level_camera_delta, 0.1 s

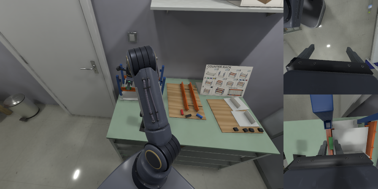R -100 594 607, -21 98 1, 6 0 100, 25. L -396 490 -307, 0 100 0, -43 0 -91, 110. Base. Head -45 48. Camera 742, 0 75 67, 100 0 0

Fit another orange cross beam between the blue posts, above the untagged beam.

R515471497502506500500 L500500500500500500500 E501500
